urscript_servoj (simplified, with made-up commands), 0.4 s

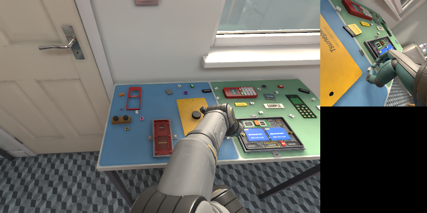R joints 67 -37 51 144 -4 40 60, 315 -120 805, 0 0 -100, 27 -96 0, 3, tips 15 27 91, 16 47 92, 5 37 54. Torso joints 355. Base. Head -3 48. Camera 18 155 1326, 67 -4 -74, -5 -100 0
servoj([1.1629, -0.6519, 0.8884, 2.5208, -0.0733, 0.6911, 1.0548])
rq_move(246)
set_thumb([0.015, 0.027, 0.091])
set_index([0.016, 0.047, 0.092])
set_middle([0.005, 0.037, 0.054])
set_torso([0.355])
set_base([0.000, 0.000, 0.0000])
set_head([-0.0532, 0.8385])

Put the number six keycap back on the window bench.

rq_move(241)
set_thumb([0.015, 0.025, 0.091])
set_index([0.016, 0.048, 0.092])
set_head([-0.0560, 0.8386])
